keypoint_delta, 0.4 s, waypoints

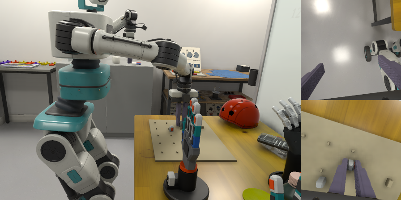R 166 408 970, -1 100 0, 97 0 23, 17. L -119 157 1349, 0 100 0, 5 0 -100, 128. Base. Camera 432, 1 29 96, 100 -5 0

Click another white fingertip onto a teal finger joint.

R496424465520500497482499502 L500500500 B500500500
